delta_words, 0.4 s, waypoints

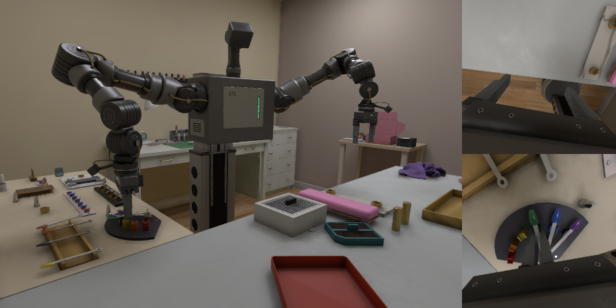R -296 325 800, 0 100 0, -48 0 88, 6. L 571 154 1230, 0 100 0, -82 0 -58, 110. Base. Camera 365, 0 18 98, 100 -2 0

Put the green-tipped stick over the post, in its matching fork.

R left 1 down 2 close 6 L right 0 B500500500
